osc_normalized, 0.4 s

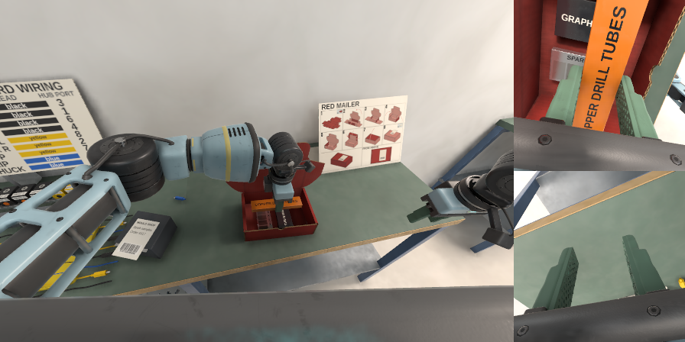R 337 -436 177, 21 1 -98, -1 100 1, 45. L 435 -74 113, 0 0 -100, -100 -9 0, 33. Base. Head -1 45. Camera 102 -2 589, 71 -2 -71, -2 -100 0

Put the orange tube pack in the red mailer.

[0.000, 0.000, 0.000, 0.000, 0.000, 0.000, 0.19, 0.002, -0.004, -0.396, -0.001, 0.000, -0.014, 0.57, 0.000, 0.000, 0.000, 0.000, 0.000]
